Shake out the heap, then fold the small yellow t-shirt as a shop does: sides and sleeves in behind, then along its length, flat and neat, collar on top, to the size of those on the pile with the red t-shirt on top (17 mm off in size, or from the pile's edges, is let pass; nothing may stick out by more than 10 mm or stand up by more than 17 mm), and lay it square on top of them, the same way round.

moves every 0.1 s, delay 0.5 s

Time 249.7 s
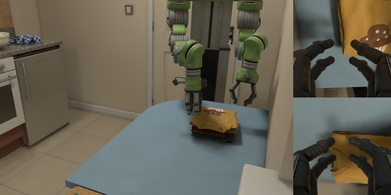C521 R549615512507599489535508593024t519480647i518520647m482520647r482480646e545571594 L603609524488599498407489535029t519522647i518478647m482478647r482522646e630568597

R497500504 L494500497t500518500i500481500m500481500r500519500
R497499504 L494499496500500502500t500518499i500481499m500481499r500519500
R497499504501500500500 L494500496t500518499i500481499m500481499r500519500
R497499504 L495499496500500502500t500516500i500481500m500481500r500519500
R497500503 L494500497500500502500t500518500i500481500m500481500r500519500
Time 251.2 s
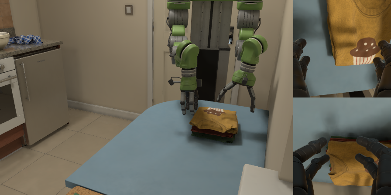C521 R545616515508599490535507593052t519466647i518534647m482534647r482466647e543573597 L595609517481598500408482535126t519573647i518428647m482428647r482572647e627567590

R497499504 L495499496
R497500504 L495500496500500502500
R498500504501500500500 L494499496500500502500
R498500504 L494499497500500502500
R498499504 L494499496
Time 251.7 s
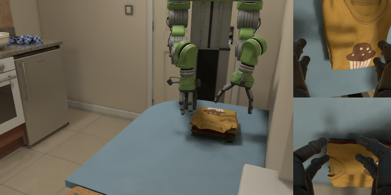C521 R544616517508599490535506594052t519466647i518534647m482534647r482466647e543574597 L591609514478597500409479536126t519572647i518428647m482428647r482572647e626567587

R498501503 L495502494500500501500
R498502503 L496504492500500502500
R499503503501500499500 L496505491
R499503503 L496505491
R499503503 L496505492499500501500
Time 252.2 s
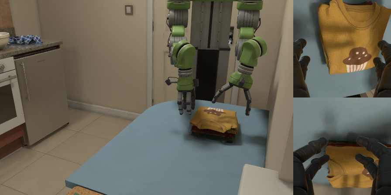C521 R543616518509599491535505594052t519466647i518534647m482534647r482466647e542574599 L588610511475597500410476536126t519572647i518428647m482428647r482572647e625566584

R499503503 L496505492
R499502503 L496505491499500501500
R499502503 L495505491499500502500
R499502503501500500500 L496505491
R499503503 L496505492
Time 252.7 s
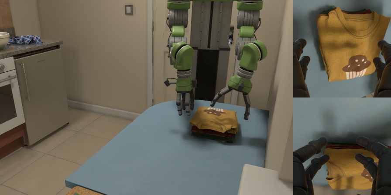C521 R542618519510599492535504594052t519466647i518534647m482534647r482466647e541575599 L585613506473596501410474536126t519572647i518428647m482428647r482572647e624564579

R499506502 L497508495500500501500
R500509501 L498511499
R501509501 L499512501
R501510501 L499512501
R501510502 L499513501
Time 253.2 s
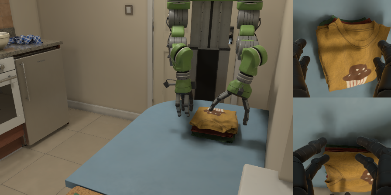C521 R541620520510599493535503594052t519466647i518534647m482534647r482466647e541576600 L583616501471596500411473536126t519572647i518428647m482428647r482572647e623563575

R500509501 L499511500
R500506501 L499507501
hold
hold
hold
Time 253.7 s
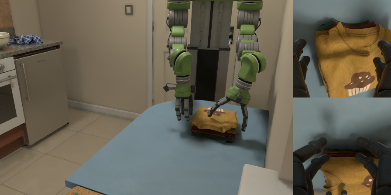C521 R541625520510599493535503594052t519466647i518534647m482534647r482466647e541579600 L582623500470595500411472536126t519572647i518428647m482428647r482572647e622565574

hold
hold
L502499501
hold
hold
hold
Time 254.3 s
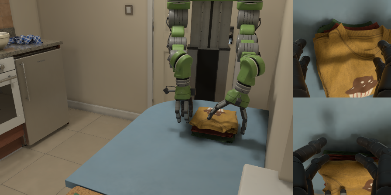C521 R541627520510599493535503594052t519466647i518534647m482534647r482466647e541579600 L582624500470595500411472536126t519572647i518428647m482428647r482572647e622565574

R502499501 L498499503
R503500501 L495499504
R503500500 L494499504
R503500500 L494498503
R504500500 L495497503
R504500500 L495497504
R505499499 L495497504
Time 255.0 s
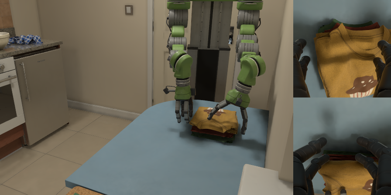C521 R541627520510599493535503594052t519466647i518534647m482534647r482466647e541579600 L582624500470595500411472536126t519572647i518428647m482428647r482572647e622565574

R505499499 L495496504
R504499500 L496496503
R503499500 L496497503
R503499500 L496497503
R503499500 L496497503
